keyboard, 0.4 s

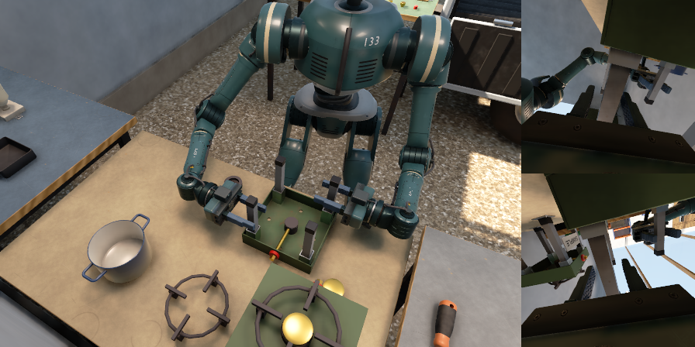R -22 685 472, 87 0 -49, 49 0 87, 48. L 155 685 551, -87 0 49, -49 1 -87, 48. Base. Camera 803, -1 74 67, 100 2 0

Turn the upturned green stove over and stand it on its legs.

R> s1 x40 L> a2 f1 w1 x40
